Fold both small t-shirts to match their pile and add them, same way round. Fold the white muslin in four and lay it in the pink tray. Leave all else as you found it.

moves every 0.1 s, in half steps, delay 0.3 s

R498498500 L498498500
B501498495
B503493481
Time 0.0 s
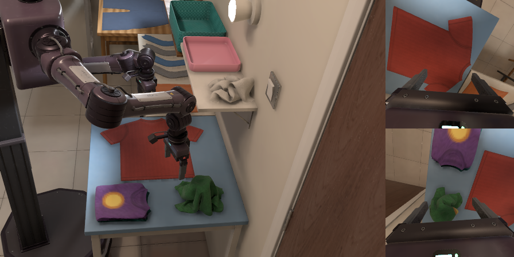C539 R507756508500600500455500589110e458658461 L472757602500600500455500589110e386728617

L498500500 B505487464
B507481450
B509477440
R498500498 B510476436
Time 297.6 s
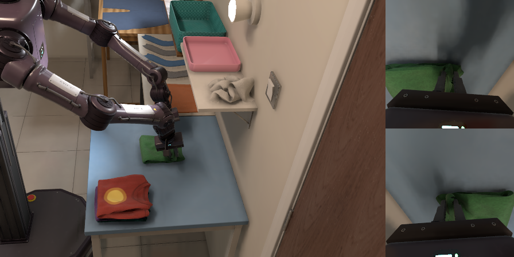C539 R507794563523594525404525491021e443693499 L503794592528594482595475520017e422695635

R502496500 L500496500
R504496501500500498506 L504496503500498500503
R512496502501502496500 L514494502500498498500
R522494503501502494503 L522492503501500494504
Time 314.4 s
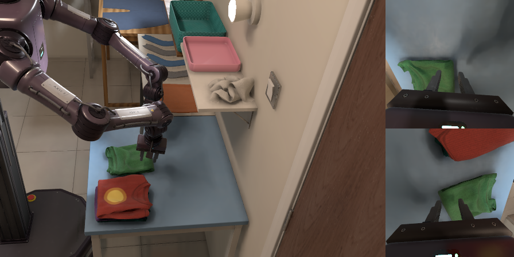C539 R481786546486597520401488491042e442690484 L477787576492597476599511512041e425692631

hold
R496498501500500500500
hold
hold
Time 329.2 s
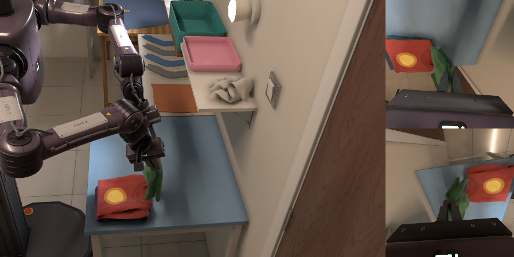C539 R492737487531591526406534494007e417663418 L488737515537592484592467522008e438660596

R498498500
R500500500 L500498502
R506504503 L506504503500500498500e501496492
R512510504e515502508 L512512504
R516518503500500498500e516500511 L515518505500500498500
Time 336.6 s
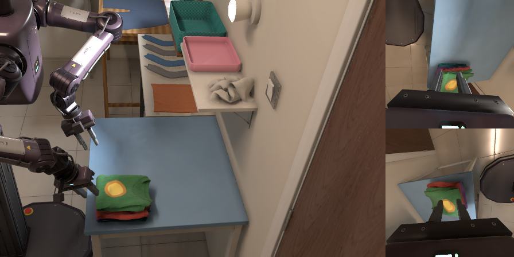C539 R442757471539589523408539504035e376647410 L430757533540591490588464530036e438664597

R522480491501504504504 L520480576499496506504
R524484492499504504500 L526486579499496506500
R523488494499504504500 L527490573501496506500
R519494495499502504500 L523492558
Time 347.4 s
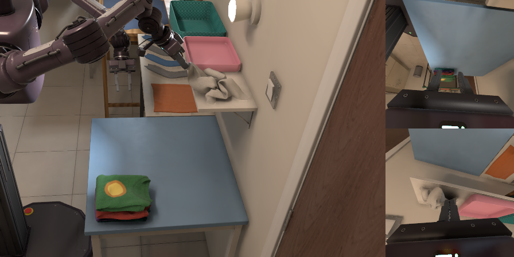C539 R507680556554582519450514586002e445620473 L448751613515574435598496518040e371660670

R442496495493474507500e490492484
R444496495491474509500e487484490
R446498495491474509500e483478493
R448498498493474507500e485484490
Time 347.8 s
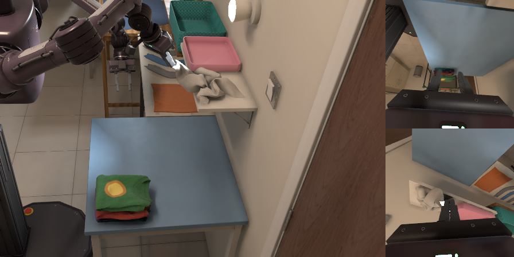C539 R495679555546586523433516573002e442618468 L448751613515574435598496518040e371660670

R450500498495472507500
R452502498497470506500
R454506499497470504500
R455510501497470504500
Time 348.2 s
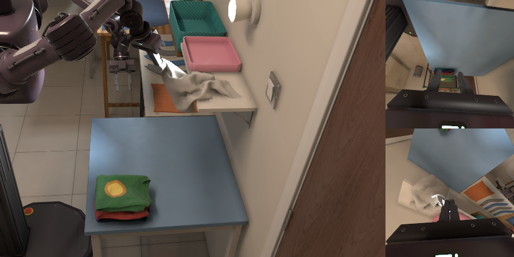C539 R484679555536590526419516557002e439614465 L447751613515574435598496518040e371659670

R455512503497470506500
R455514503499470506500
R457514503499470504500
R459516504497470504500
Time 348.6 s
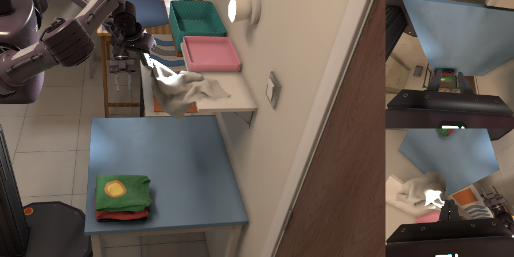C539 R474681555526591531408514537002e438616461 L448751613515574435598496518040e371659670

R461516504497472504500
R467514503499478504500
R478510500499484504500
R488506498500490502500
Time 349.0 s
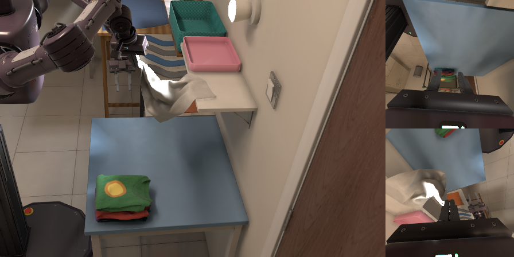C539 R466685557516592535402512515002e439618459 L448751613515574435598496518040e371659670

hold
R498498498
hold
hold
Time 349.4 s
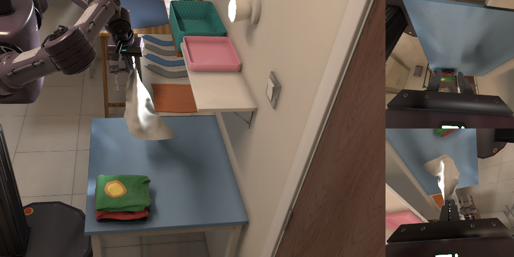C539 R463686557512593535401510507002e440619459 L448751613515574435598496518040e371659670

hold
hold
hold
hold
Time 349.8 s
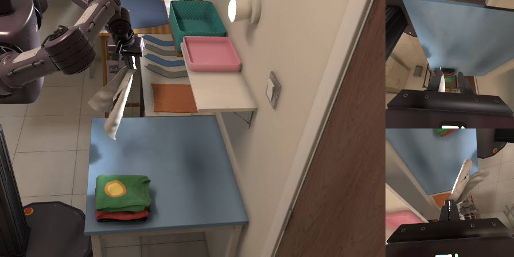C539 R463686557512593535401510507002e440619459 L448751613515574435598496518040e371659670

hold
hold
hold
hold
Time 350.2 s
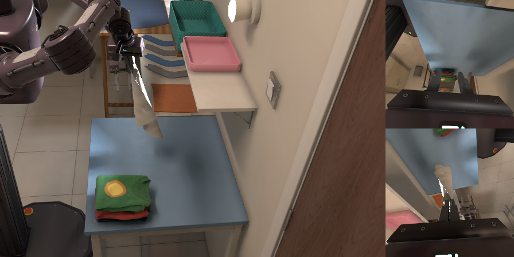C539 R463686557512593535401510507002e440619459 L448751613515574435598496518040e371659670

hold
hold
hold
hold
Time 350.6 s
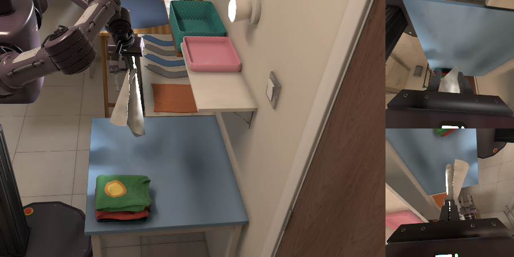C539 R463686557512593535401510507002e440619459 L448751613515574435598496518040e371659670

hold
hold
hold
hold
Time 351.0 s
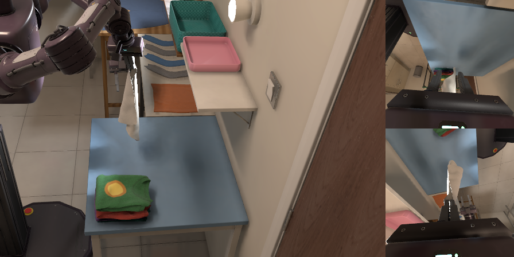C539 R463686557512593535401510507002e440619459 L448751613515574435598496518040e371659670

hold
hold
hold
hold
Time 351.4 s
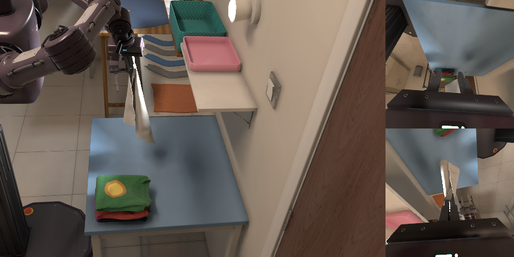C539 R463686557512593535401510507002e440619459 L448751613515574435598496518040e371659670

hold
hold
hold
hold
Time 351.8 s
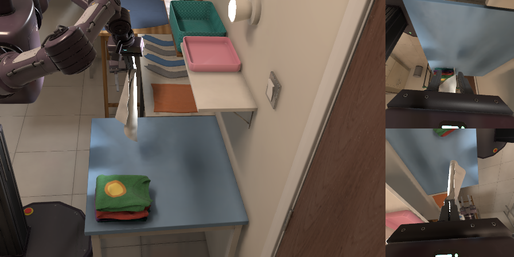C539 R463686557512593535401510507002e440619459 L448751613515574435598496518040e371659670

hold
hold
hold
hold
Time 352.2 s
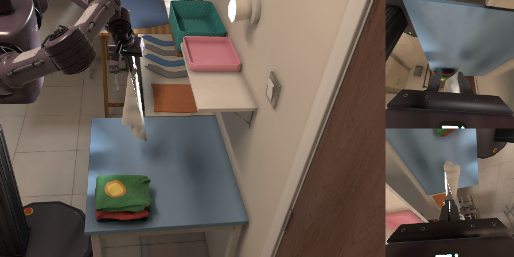C539 R463686557512593535401510507002e440619459 L448751613515574435598496518040e371659670

hold
hold
hold
hold
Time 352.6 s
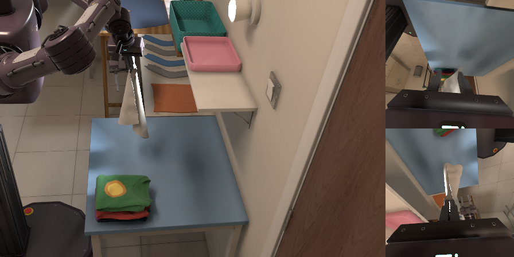C539 R463686557512593535401510507002e440619459 L448751613515574435598496518040e371659670

hold
hold
hold
hold
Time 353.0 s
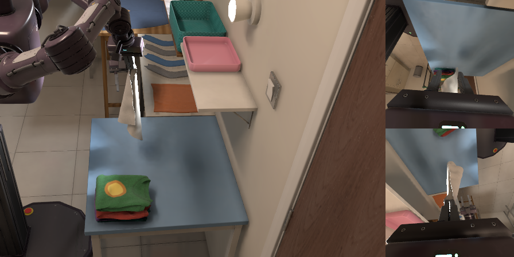C539 R463686557512593535401510507002e440619459 L448751613515574435598496518040e371659670

hold
hold
hold
hold
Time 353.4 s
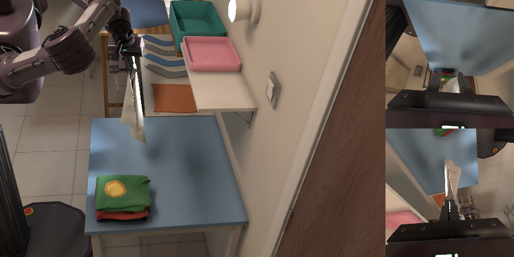C539 R463686557512593535401510507002e440619459 L448751613515574435598496518040e371659670

hold
hold
hold
hold
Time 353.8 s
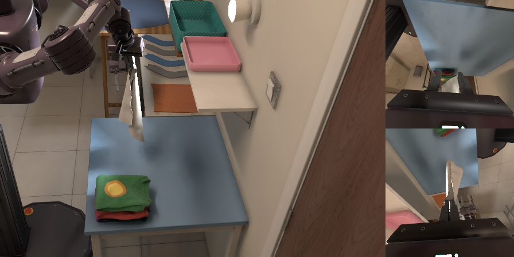C539 R463686557512593535401510507002e440619459 L448751613515574435598496518040e371659670

hold
hold
hold
hold
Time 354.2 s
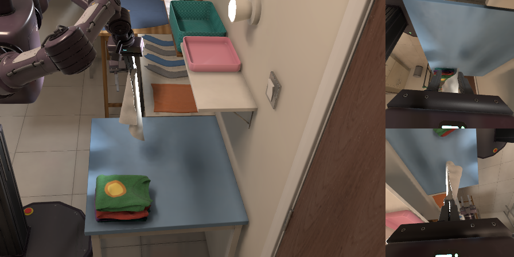C539 R463686557512593535401510507002e440619459 L448751613515574435598496518040e371659670

hold
hold
hold
hold
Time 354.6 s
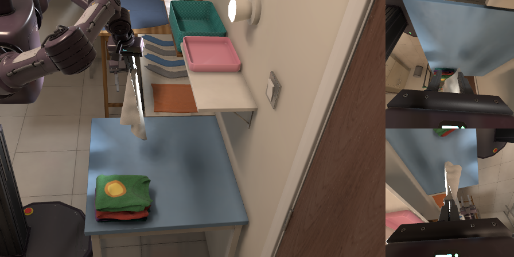C539 R463686557512593535401510507002e440619459 L448751613515574435598496518040e371659670

hold
hold
hold
hold
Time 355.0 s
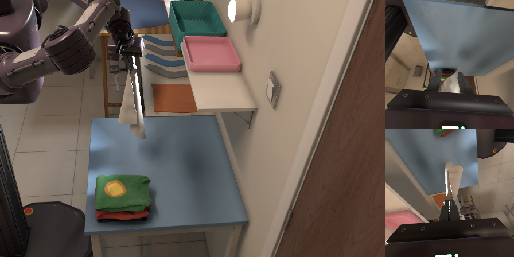C539 R463686557512593535401510507002e440619459 L448751613515574435598496518040e371659670

hold
hold
hold
hold
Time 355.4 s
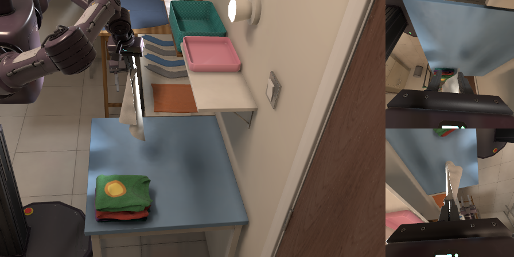C539 R463686557512593535401510507002e440619459 L448751613515574435598496518040e371659670

hold
hold
hold
hold
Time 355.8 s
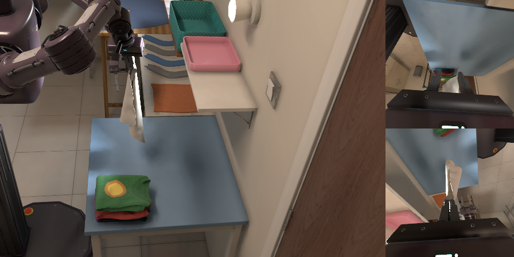C539 R463686557512593535401510507002e440619459 L448751613515574435598496518040e371659670

hold
hold
hold
hold
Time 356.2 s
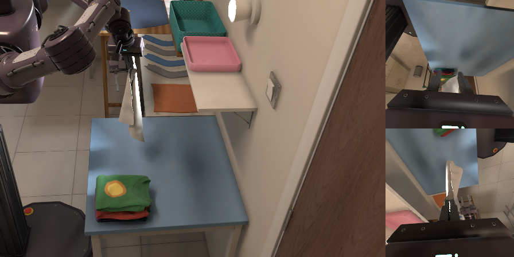C539 R463686557512593535401510507002e440619459 L448751613515574435598496518040e371659670

hold
hold
hold
hold
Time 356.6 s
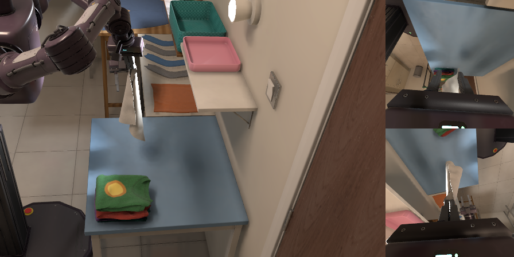C539 R463686557512593535401510507002e440619459 L448751613515574435598496518040e371659670

hold
hold
hold
hold
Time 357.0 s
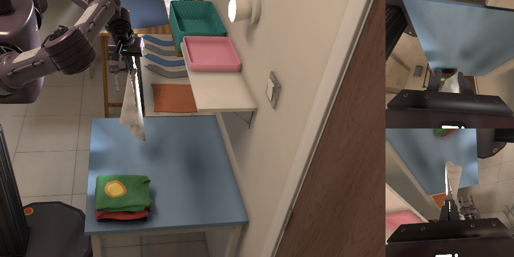C539 R463686557512593535401510507002e440619459 L448751613515574435598496518040e371659670

hold
hold
hold
hold
hold
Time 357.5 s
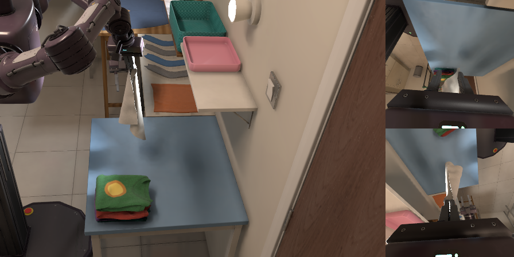C539 R463686557512593535401510507002e440619459 L448751613515574435598496518040e371659670

hold
hold
hold
hold
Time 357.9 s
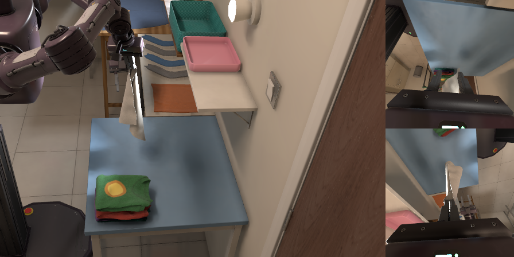C539 R463686557512593535401510507002e440619459 L448751613515574435598496518040e371659670

hold
hold
hold
hold
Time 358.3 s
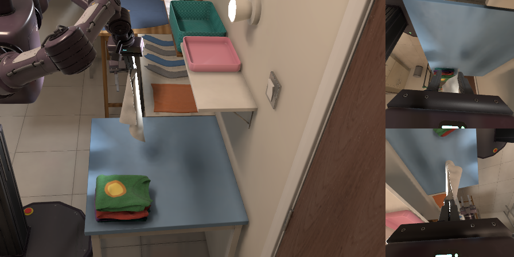C539 R463686557512593535401510507002e440619459 L448751613515574435598496518040e371659670

hold
hold
hold
hold
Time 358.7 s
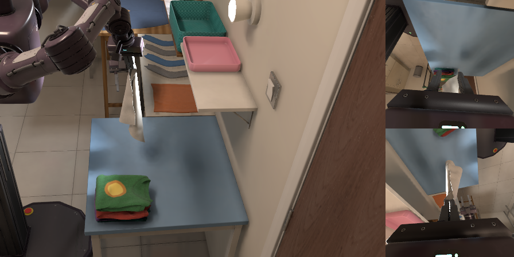C539 R463686557512593535401510507002e440619459 L448751613515574435598496518040e371659670

hold
hold
hold
hold
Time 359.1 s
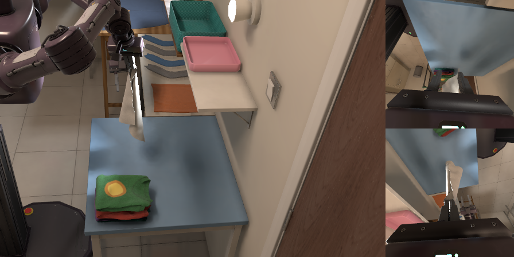C539 R463686557512593535401510507002e440619459 L448751613515574435598496518040e371659670

hold
hold
hold
hold
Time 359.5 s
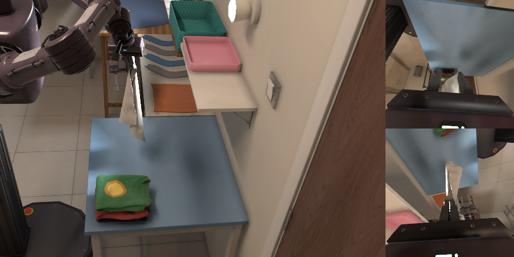C539 R463686557512593535401510507002e440619459 L448751613515574435598496518040e371659670

hold
R496500497498496498500 L500498498498500500500
R498498498497490495500 L502498500496500499500
R498498498497484491500 L504498501492500499500
R498498498496480489500 L504496501490502498500
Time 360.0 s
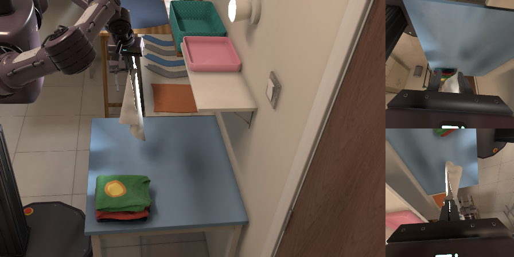C539 R463686557512593535401510506002e440619459 L448751613515574434598496518040e371660670

R501496496494478489500 L506496499490502498500
R501496496494478489500 L508496499490500498497
R498498498494476489500 L506496499488500498500
R498498498494476489500 L506496501488500498500
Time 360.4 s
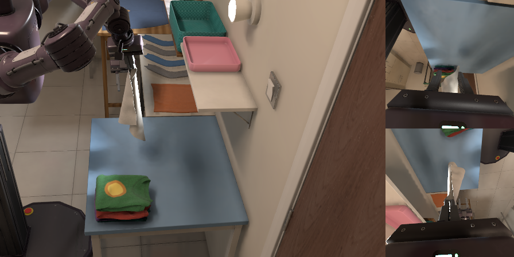C539 R463686557514593533402517491002e439617460 L449750614515569429598497518040e372660670

R498496498494478489500 L506498499488500498500
R500496498494478489500 L506496499488500498500
R501498496492476489500 L506496499488500498500
R499498496494476489500 L509496497490500498500
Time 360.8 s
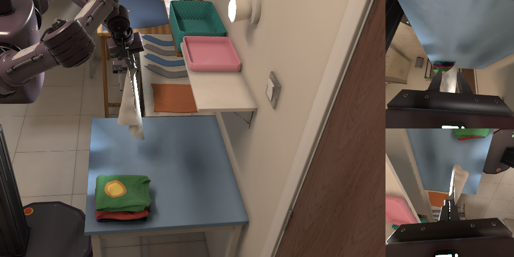C539 R463686558516594531407525473002e438616462 L451750614516562423598497518037e374661669

R498496498494476487500 L507498497490500498500
R498496498494476487500e492486509 L507498497488500498497
R498498498494478489500 L506496499488500498500
R498498498494478489500 L504496499488502498500
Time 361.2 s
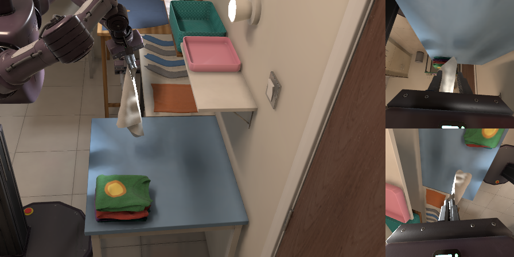C539 R464685558519594530416531456002e437614463 L453750614516555418598498518037e376662669

R498498498494476489500 L505498497488502500500
R500498498491476491500 L507498497490500500500
R501498496491476492500 L507496497490500498500
R499496496491476492500 L507496497488500498500
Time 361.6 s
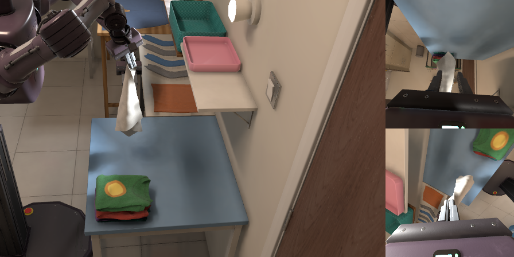C539 R464685558522593528428535440002e436611464 L455749614516547413598499517034e379664668

R498496498491476491500 L507498495488500498500
R498496498491476491500 L507496495490500498500
R498498498491476492500 L507496495490500498500
R498498498491478492500e492488515 L507496495488502498500
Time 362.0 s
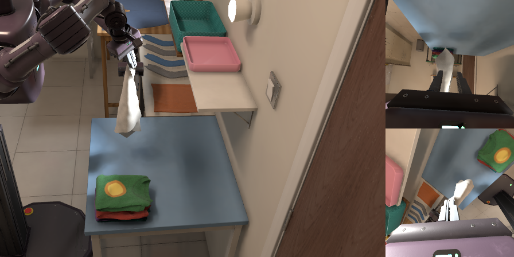C539 R464685558522594526443534425002e435609466 L457749614516540410599499517034e381667668

R500498498491478492500 L505498495488502498500
R501496496491476492500 L505496495490500498500
R498496498491476492500 L507496493490500498500
R498498498489476492500 L507496493488500498500
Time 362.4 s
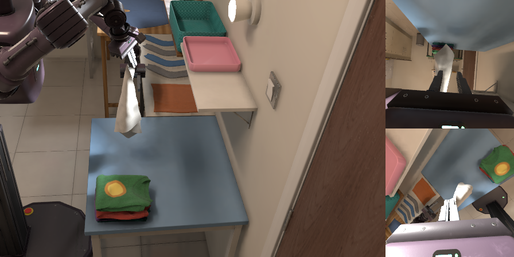C539 R465685558524594523459531414002e433607468 L458749613515532406599499516034e383670666

R499498496489476492500 L505498493488500498500
R499498496491476492500 L507498493490500498500
R498498498491476492500 L508496491490502498500
R498498498491476492500 L506496491488502498500
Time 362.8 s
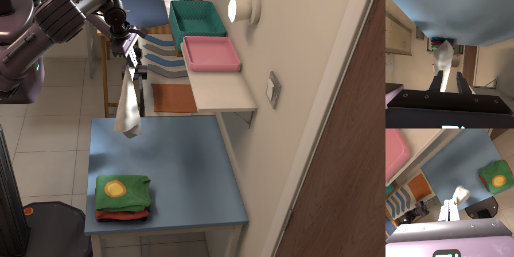C539 R465684558525595520477526406002e432605471 L460749612516523404599500516034e384674665

R498496498491478492500 L505498493488500498500
R498496498491478492500 L505498493490500498500
R498498498493482493500e492490511 L505496493492500499500
R498498498497488495500 L503496494494500499500
